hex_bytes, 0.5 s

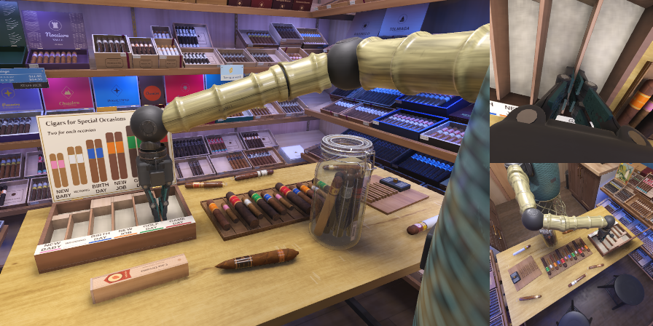R -216 398 680, 0 100 0, 92 0 39, 4. Base. Camera 1189, 0 36 93, 100 -1 0

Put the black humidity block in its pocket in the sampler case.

800800800800800800D40800800800
